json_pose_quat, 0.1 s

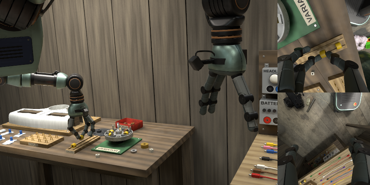R 447 -431 1121, 0 0 -100, 0 100 0, 126, tips 0 -75 146, 12 74 147, -12 74 147. L 307 411 859, 0 0 -100, -98 -17 0, 23, tips 0 14 145, 12 -41 146, -12 -12 147. Base. Camera 28 -981 1323, 37 91 -21, 92 -39 -7
{"right": {"position": [0.447, -0.431, 1.121], "rotation": [0.001, 0.000, -1.000, 0.000], "gripper": 0.126, "thumb": [0.000, -0.075, 0.146], "index": [0.012, 0.074, 0.147], "middle": [-0.012, 0.074, 0.147]}, "left": {"position": [0.307, 0.411, 0.859], "rotation": [0.000, 0.766, -0.643, -0.001], "gripper": 0.023, "thumb": [0.000, 0.014, 0.145], "index": [0.012, -0.041, 0.146], "middle": [-0.012, -0.012, 0.147]}, "base": [0.000, 0.000, 0.000]}

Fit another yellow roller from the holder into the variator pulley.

{"left": {"position": [0.332, 0.396, 0.881], "rotation": [0.004, 0.704, -0.710, 0.001], "gripper": 0.008, "thumb": [0.000, 0.011, 0.145], "middle": [-0.012, -0.007, 0.146]}}
